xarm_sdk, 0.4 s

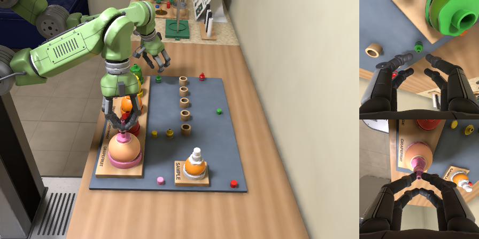R 418 -217 1043, 5 -21 -98, 97 26 0, 8, tips 18 -11 147, 18 12 147, -18 6 145, -18 -6 145. L 503 246 951, 24 24 -94, -71 71 0, 25, tips 18 20 146, 18 -20 146, -18 -19 147, -18 20 147. Base. Camera 519 -843 1604, 6 76 -65, 100 -3 6
right.set_servo_cartesian([417.7, -216.5, 1043.1, -180.0, 12.3, 104.9])
right.set_gripper_position(51)
right.move_thumb(18.4, -11.2, 146.7)
right.move_index(18.4, 12.3, 147.4)
right.move_middle(-18.4, 5.8, 145.4)
right.move_ring(-18.4, -6.1, 145.3)
left.set_servo_cartesian([502.9, 245.7, 951.4, -179.9, 20.1, -135.1])
left.set_gripper_position(168)
left.move_thumb(18.0, 20.4, 146.4)
left.move_index(18.4, -20.5, 146.5)
left.move_middle(-18.4, -19.4, 146.7)
left.move_ring(-18.4, 19.7, 146.6)
base.move(0.0, 0.0, 0.0)

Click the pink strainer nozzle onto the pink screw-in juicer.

right.set_servo_cartesian([418.8, -215.6, 1027.1, -179.9, 12.3, 104.9])
right.set_gripper_position(0)
right.move_thumb(18.4, -5.1, 144.4)
right.move_index(18.4, -0.4, 142.2)
right.move_middle(-18.4, -1.9, 141.9)
right.move_ring(-18.4, 1.6, 141.9)
left.set_servo_cartesian([503.1, 245.9, 951.2, -179.9, 20.1, -135.1])
left.move_thumb(18.0, 21.2, 146.4)
left.move_index(18.4, -20.7, 146.5)
left.move_middle(-18.4, -19.7, 146.8)
left.move_ring(-18.4, 20.0, 146.7)
